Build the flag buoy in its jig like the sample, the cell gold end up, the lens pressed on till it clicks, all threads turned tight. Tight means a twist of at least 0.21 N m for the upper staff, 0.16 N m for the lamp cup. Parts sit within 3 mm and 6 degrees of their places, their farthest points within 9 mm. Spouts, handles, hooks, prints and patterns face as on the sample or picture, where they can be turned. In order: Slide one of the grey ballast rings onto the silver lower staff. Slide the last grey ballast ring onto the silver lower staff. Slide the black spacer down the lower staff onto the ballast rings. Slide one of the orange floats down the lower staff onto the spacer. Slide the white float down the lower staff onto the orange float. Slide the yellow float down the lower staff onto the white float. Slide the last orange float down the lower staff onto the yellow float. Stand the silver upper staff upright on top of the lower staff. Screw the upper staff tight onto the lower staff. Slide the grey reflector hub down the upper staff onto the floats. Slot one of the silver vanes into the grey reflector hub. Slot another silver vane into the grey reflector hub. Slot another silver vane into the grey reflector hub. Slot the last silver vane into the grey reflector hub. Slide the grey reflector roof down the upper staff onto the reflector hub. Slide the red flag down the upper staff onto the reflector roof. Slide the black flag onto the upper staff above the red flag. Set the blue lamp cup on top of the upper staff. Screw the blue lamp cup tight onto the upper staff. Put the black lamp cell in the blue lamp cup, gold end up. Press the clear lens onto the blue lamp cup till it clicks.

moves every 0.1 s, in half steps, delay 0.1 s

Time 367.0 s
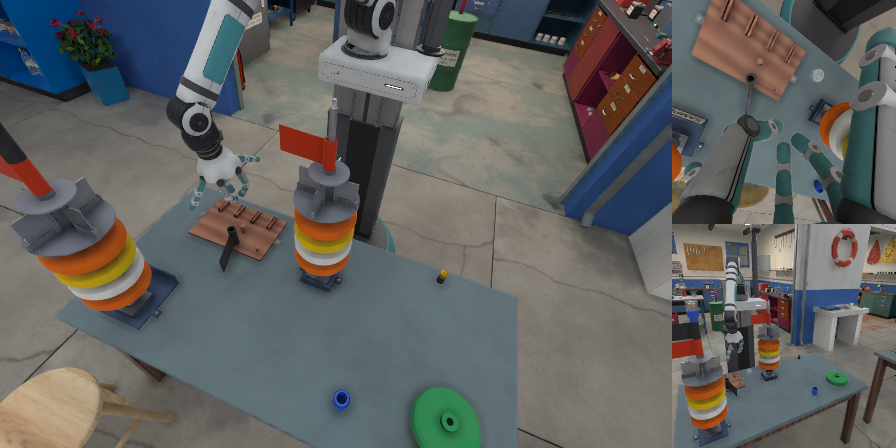C548 R440650410517597516574498433018t500483647i613463629m511514647r490514647l390464632e476515453

R470594500499462503500
R470592500500464504500
R470592502500464504500
R472590501497462503500
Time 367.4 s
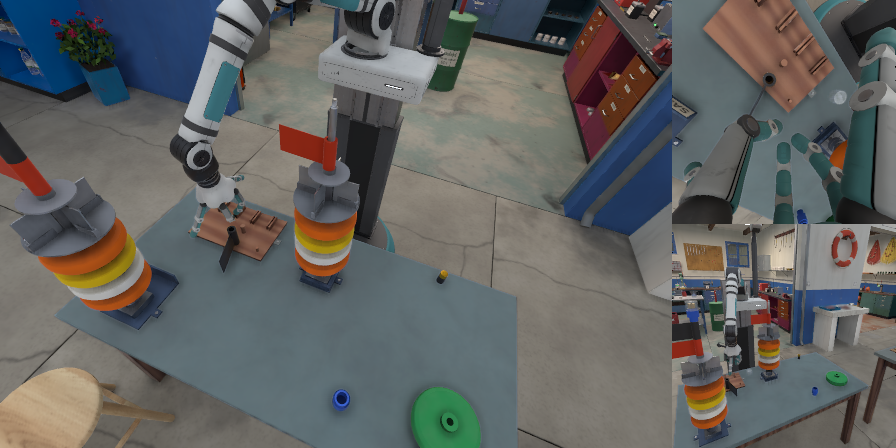C548 R433672410510597520591499459018t500483647i613463629m511514647r490514647l390464632e471537447

R473584503497466503500
R475574502499470503500
R481558501499476503500
R487540501498482501500
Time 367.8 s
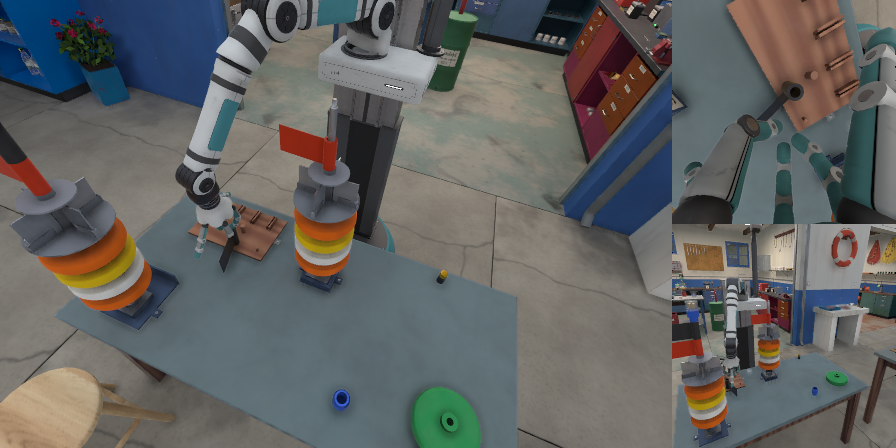C548 R428688410505598521598500480018t500483647i613463629m511514647r490514647l390464632e469549445

R492522501498490501500
R496512502
R498504501499498503500
hold
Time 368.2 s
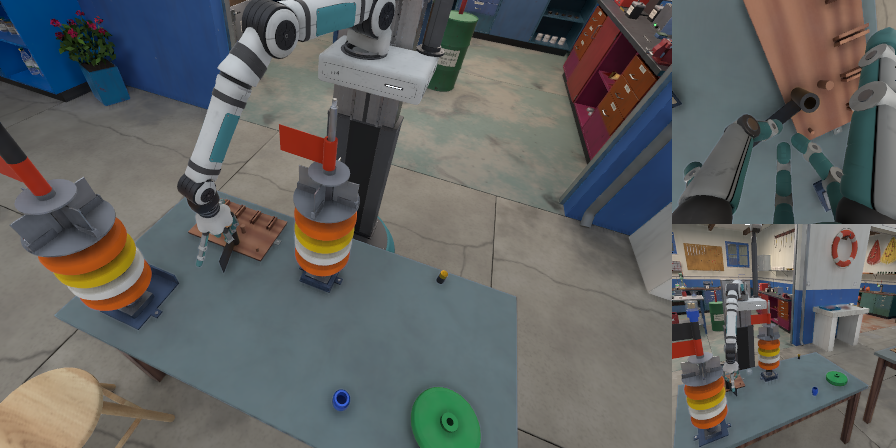C548 R425695410503598521599500488018t500483647i613463629m511514647r490514647l390464632e468556445

hold
hold
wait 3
R504498500
hold
